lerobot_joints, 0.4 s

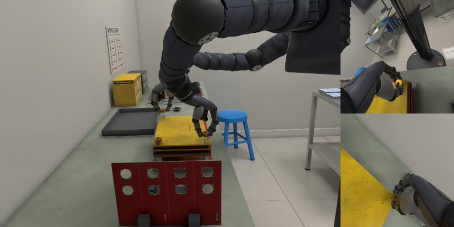R joints 55 -6 -62 62 38 -61 10, 587 160 133, 0 0 -100, 68 73 0, 18, tips 14 29 124, 23 60 125, 7 62 125, -11 43 56, -22 41 51. L joints 82 82 -113 120 114 -58 -92, 294 288 131, 0 0 -100, 40 92 0, 17, tips 15 -29 124, 24 -60 126, 6 -62 125, -10 -42 56, -22 -42 51. Torso joints 764. Base. Camera -167 980 448, 63 -72 -29, -76 -65 -5
{"right_j1.pos": 55.0, "right_j2.pos": -5.6, "right_j3.pos": -62.0, "right_j4.pos": 62.4, "right_j5.pos": 38.3, "right_j6.pos": -60.5, "right_j7.pos": 10.3, "right_grip.pos": 18, "right_thumb_x.pos": 14.2, "right_thumb_y.pos": 28.7, "right_thumb_z.pos": 124.1, "right_index_x.pos": 23.2, "right_index_y.pos": 60.4, "right_index_z.pos": 125.1, "right_middle_x.pos": 6.6, "right_middle_y.pos": 62.2, "right_middle_z.pos": 125.3, "right_ring_x.pos": -10.5, "right_ring_y.pos": 42.7, "right_ring_z.pos": 56.2, "right_little_x.pos": -21.9, "right_little_y.pos": 41.5, "right_little_z.pos": 50.8, "left_j1.pos": 81.8, "left_j2.pos": 82.1, "left_j3.pos": -113.3, "left_j4.pos": 120.0, "left_j5.pos": 114.2, "left_j6.pos": -58.0, "left_j7.pos": -92.4, "left_grip.pos": 17, "left_thumb_x.pos": 15.0, "left_thumb_y.pos": -29.2, "left_thumb_z.pos": 124.0, "left_index_x.pos": 24.3, "left_index_y.pos": -59.8, "left_index_z.pos": 125.5, "left_middle_x.pos": 6.3, "left_middle_y.pos": -61.8, "left_middle_z.pos": 125.1, "left_ring_x.pos": -10.0, "left_ring_y.pos": -42.2, "left_ring_z.pos": 56.2, "left_little_x.pos": -21.7, "left_little_y.pos": -41.6, "left_little_z.pos": 51.4, "t1.pos": 764.4, "forward.pos": 0.0, "left.pos": 0.0, "turn_left.pos": 0.0}

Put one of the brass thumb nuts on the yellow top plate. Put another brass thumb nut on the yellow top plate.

{"right_j1.pos": 54.9, "right_j2.pos": -5.7, "right_j3.pos": -62.0, "right_j4.pos": 62.2, "right_j5.pos": 38.3, "right_j6.pos": -60.3, "right_j7.pos": 10.2, "right_grip.pos": 3, "right_thumb_x.pos": 14.9, "right_thumb_y.pos": 39.5, "right_thumb_z.pos": 121.6, "right_index_x.pos": 22.5, "right_index_y.pos": 56.2, "right_index_z.pos": 123.9, "right_middle_x.pos": 6.1, "right_middle_y.pos": 55.5, "right_middle_z.pos": 123.0, "right_ring_x.pos": -10.3, "right_ring_y.pos": 42.6, "right_ring_z.pos": 56.3, "right_little_x.pos": -21.0, "right_little_y.pos": 40.7, "right_little_z.pos": 51.3, "left_j1.pos": 81.7, "left_j2.pos": 81.9, "left_j3.pos": -113.3, "left_j4.pos": 119.8, "left_j5.pos": 114.3, "left_j6.pos": -57.9, "left_j7.pos": -92.3, "left_grip.pos": 2, "left_thumb_x.pos": 16.8, "left_thumb_y.pos": -45.6, "left_thumb_z.pos": 119.0, "left_index_x.pos": 21.9, "left_index_y.pos": -51.3, "left_index_z.pos": 122.6, "left_middle_x.pos": 5.7, "left_middle_y.pos": -54.1, "left_middle_z.pos": 122.0, "left_ring_x.pos": -10.4, "left_ring_y.pos": -41.7, "left_ring_z.pos": 56.6, "left_little_x.pos": -21.2, "left_little_y.pos": -41.1, "left_little_z.pos": 51.8, "t1.pos": 764.4, "forward.pos": 0.0, "left.pos": 0.0, "turn_left.pos": 0.0}
